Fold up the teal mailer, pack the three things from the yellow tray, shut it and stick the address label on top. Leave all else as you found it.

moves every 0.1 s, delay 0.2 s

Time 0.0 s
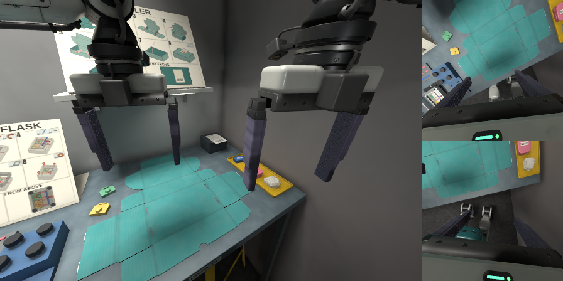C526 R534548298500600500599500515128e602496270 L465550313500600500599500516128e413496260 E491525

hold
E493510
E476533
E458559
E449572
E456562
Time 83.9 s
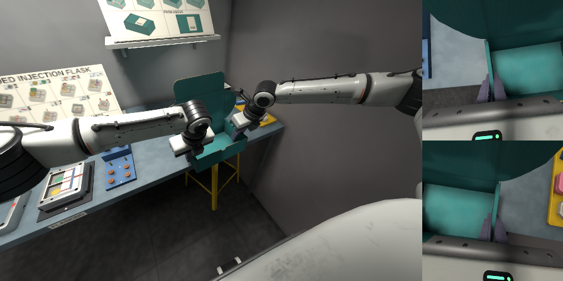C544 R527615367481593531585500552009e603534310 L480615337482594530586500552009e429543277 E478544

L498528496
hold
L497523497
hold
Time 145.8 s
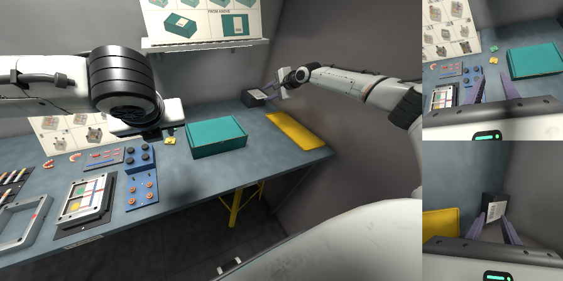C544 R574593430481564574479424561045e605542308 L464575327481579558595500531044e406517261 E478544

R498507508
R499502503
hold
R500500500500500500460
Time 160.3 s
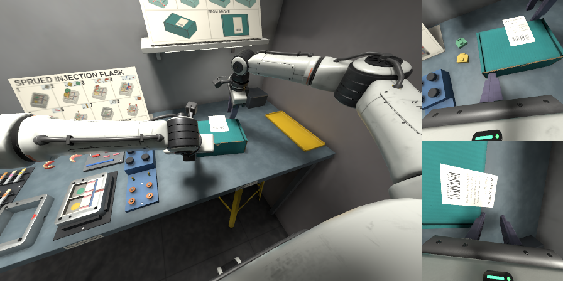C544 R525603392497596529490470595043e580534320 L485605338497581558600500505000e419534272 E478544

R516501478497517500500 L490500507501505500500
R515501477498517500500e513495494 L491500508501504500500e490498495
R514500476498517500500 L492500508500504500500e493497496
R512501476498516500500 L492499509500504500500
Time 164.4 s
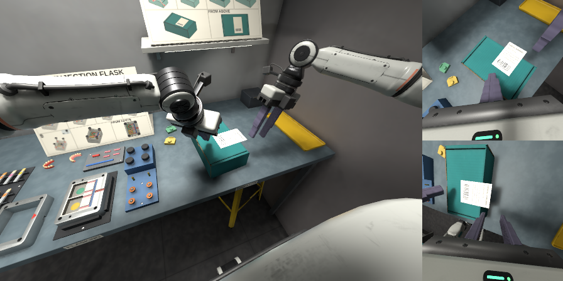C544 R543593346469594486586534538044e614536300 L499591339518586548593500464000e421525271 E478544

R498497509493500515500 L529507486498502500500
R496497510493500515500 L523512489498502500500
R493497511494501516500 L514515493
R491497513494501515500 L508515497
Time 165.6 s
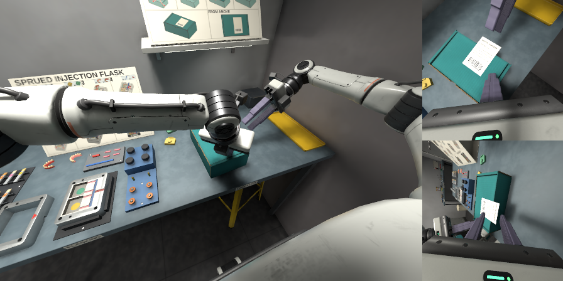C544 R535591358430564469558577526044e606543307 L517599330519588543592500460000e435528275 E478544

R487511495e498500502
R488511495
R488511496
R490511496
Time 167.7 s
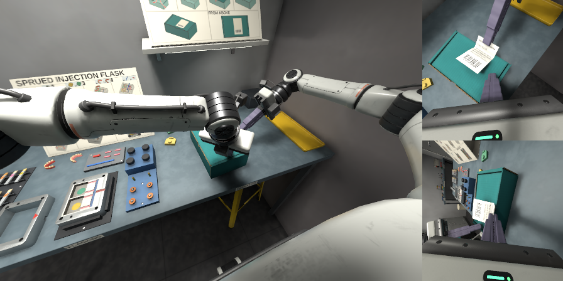C544 R527597354429563468557578527001e605545308 L518600331519588544592500460000e435528276 E478544

R502506501
R501503501
R501501500
R500500500
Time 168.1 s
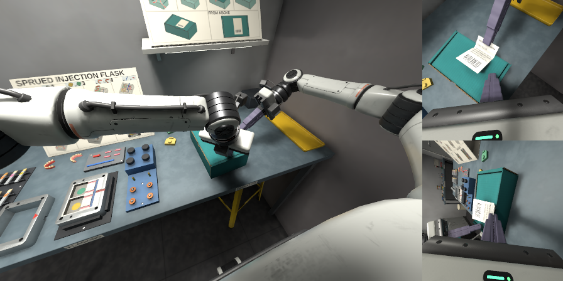C544 R527597354429563467557578526001e605545308 L518600331519588544592500460000e435528276 E478544

R500498500
R499496500
R498495499
R497495499
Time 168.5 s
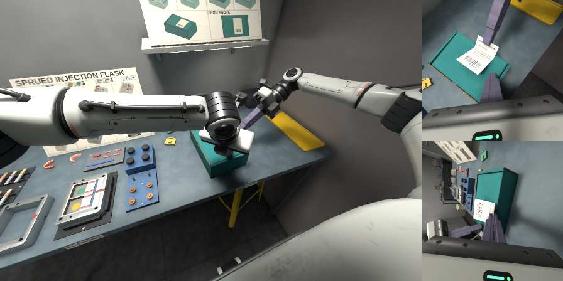C544 R527596354430564468558577527000e605544308 L518600331519588543592500460000e435528276 E478544

R496494499
R496494499
R497496499
R499497500
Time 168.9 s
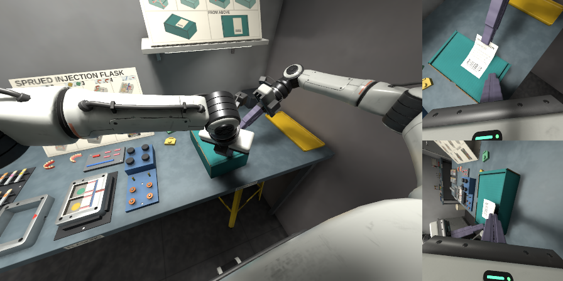C544 R526594353431565468559576527000e605544308 L517600331519588543592500460000e435528276 E478544

R500498500
hold
hold
R500501501
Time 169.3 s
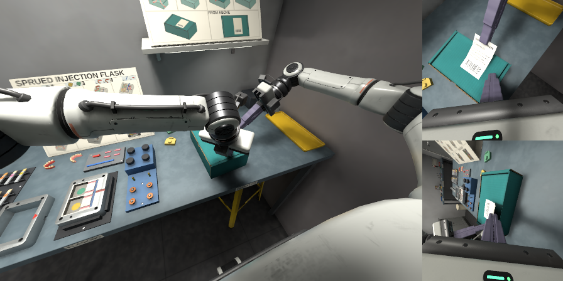C544 R525592353431564468559576527000e606543308 L518600331519588543592500460000e435528276 E478544

R497495500
R492483497
R486475494
R480474491e498490501
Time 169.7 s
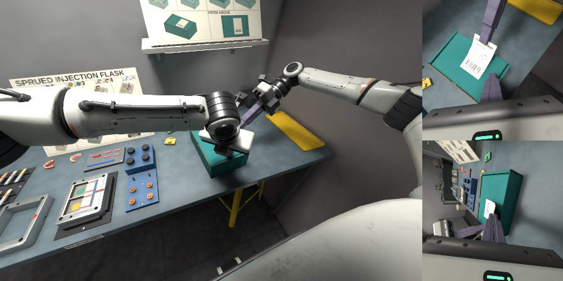C544 R524591353430564468558577527000e606543308 L518600331519588543592500460000e435528276 E478544

R477480490e498489500 L498499499
R478492490 L495488498
R485503493499501500500 L485480498
R498513499 L470484497
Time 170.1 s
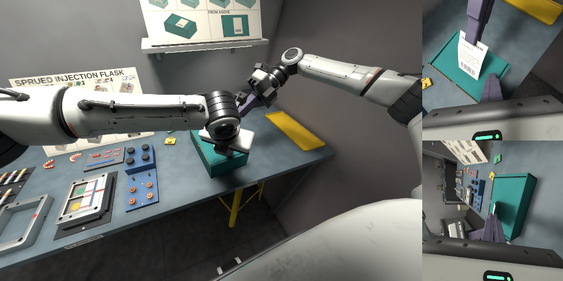C544 R518581350431565468559576527000e605539308 L517599331519588543592500460000e435528276 E478544

R508520504 L463494504e469494491
R511523506 L470500517
R510523504 L479503525
R508522503 L484504526
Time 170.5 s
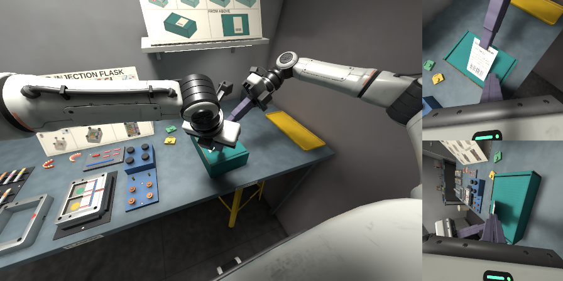C544 R514584348431565468559576526000e605540308 L508593330519588543592500460000e425524272 E478544

R505517502 L489503520
R502509501 L495501509
L499500502
hold
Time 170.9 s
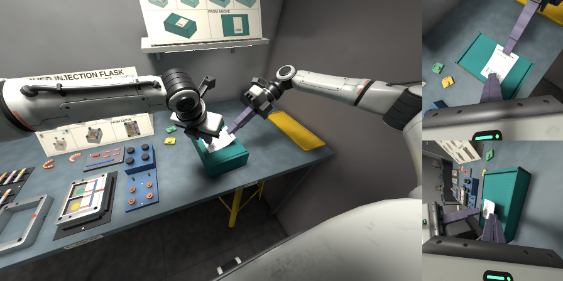C544 R518594350430564468559577526000e605543308 L499594340519588543592500460000e422528272 E478544

hold
hold
L500507500
L499513499
L499515499
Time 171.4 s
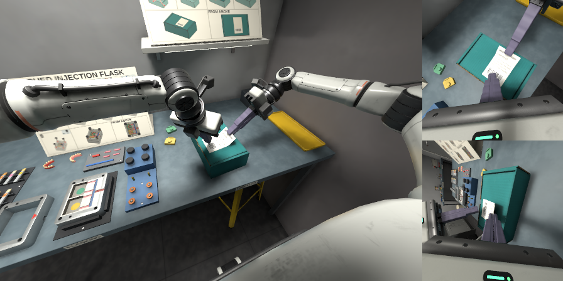C544 R518595350430564468559577526000e605543308 L498594341519588543592500460000e422528272 E478544

R500500500500500500520 L500512500
R500499500 L501509500
R500497500 L500509500
R500497501
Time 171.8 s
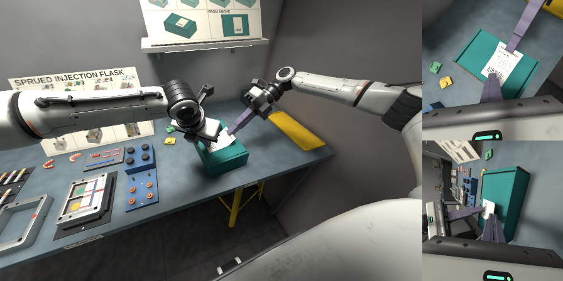C544 R518595350430564468559576526000e605543308 L498599341519588543592500460000e422531273 E478544

R500498501
R500499501
R501499501
R507498504
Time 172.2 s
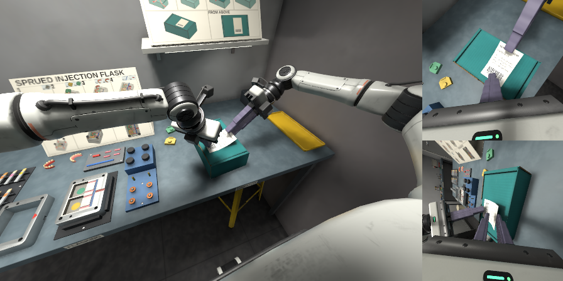C544 R518593350430564468559576526020e605543309 L498600341519588544592500460000e422531273 E478544

R514497507
R517496509
R517494509
R513491507
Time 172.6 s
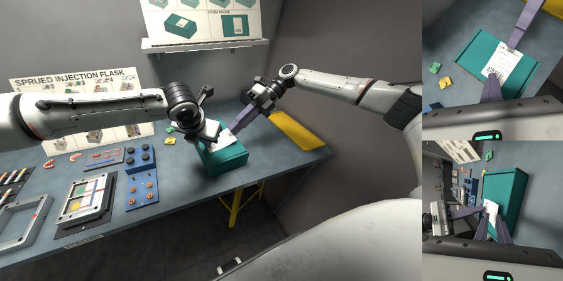C544 R521592351430564468559576526020e606543308 L498600341519588544592500460000e422531273 E478544

R509488504
R504492502
R501498502
hold
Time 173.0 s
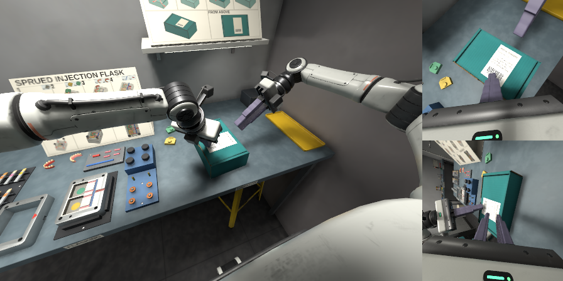C544 R526589354430564468559577526020e606542308 L498600341519588544592500460000e422531273 E478544

hold
R500501500
hold
R498501500501500498503 L499500499
R494503498503500494500 L497485498499499501500e499487497
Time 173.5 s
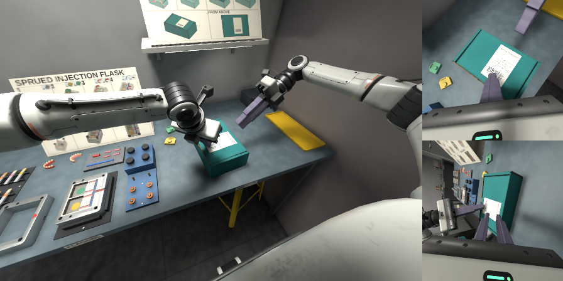C544 R527587354430564468559576526020e606542308 L498600341519588544592500460000e422531273 E478544

R489503496505500490506 L488470493501495500512
R486503493506500486500e494486504 L475466483503490499500
R484504493507500484504e491483505 L464471476505485499525
R483505493508500484500 L460475474505483499500
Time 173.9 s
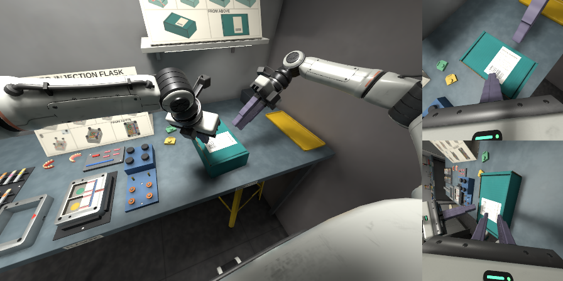C544 R524588353436571471565570529026e606540307 L496593339517588544593500463000e420526271 E478544

R484505493507500484504 L460477473505482499531
R485504493507500484500 L460477473504482500500e476478476
R485506493507500484503 L464480475504484500507e480481478
R485507493507500485500 L471485481503487500500e485487482
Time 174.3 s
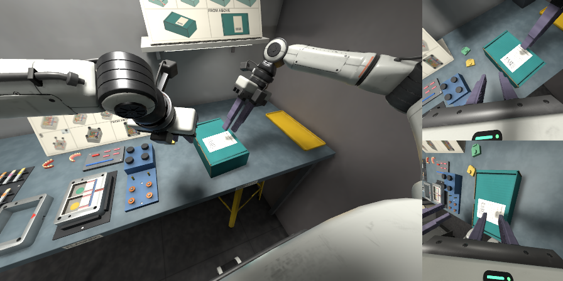C544 R517589350455587480580549536034e601533310 L480581328507584554599500486037e407517261 E478544

R485508493507500485504 L481491488502492500500
R486508494507500484500 L492496495
R487509494507500484503 L498499499500499500500
R488509494507500486500
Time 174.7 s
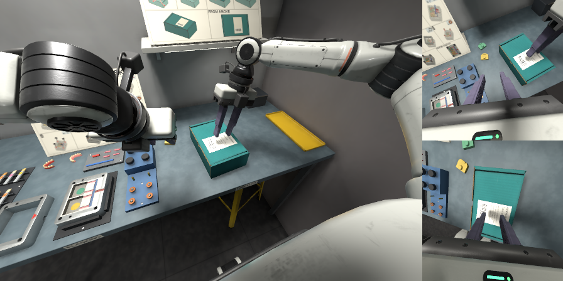C544 R510593346480598491589521540041e590527315 L467574320497580559600500506044e400511253 E478544

R490508495506499488500
R493506496504500491500
R495507498502500495500
R498512500
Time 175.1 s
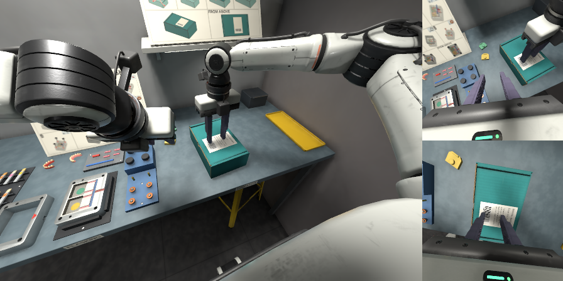C544 R505597344501600500591499541044e576522319 L467574319497581559600500506044e399511253 E478544

R500515500500500500503
R500512500
R500510500
hold
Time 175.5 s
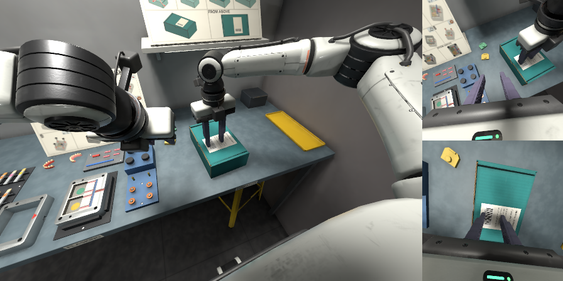C544 R504601344504600502591496541044e572523320 L467574320497581559600500506044e399511253 E478544

R501506500500500499503
R501499500
R502494501
R505491502500500500500
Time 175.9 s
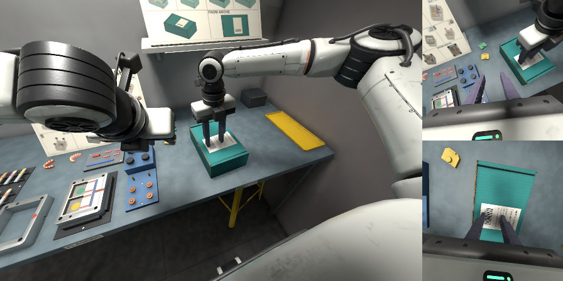C544 R504601344503600502591496541044e573523320 L467574320497581559600500506044e399511253 E478544

R509494504
R510501504500500501500
R507508503
R503512502
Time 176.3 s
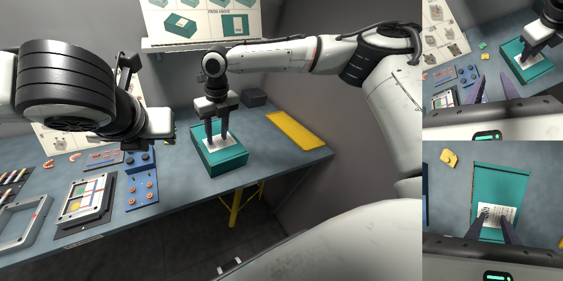C544 R506598345504600502591496541046e574522319 L467574320497581559600500506044e399511253 E478544

R501511501e499502501
R500509501e499500500
R500506501
R500499500
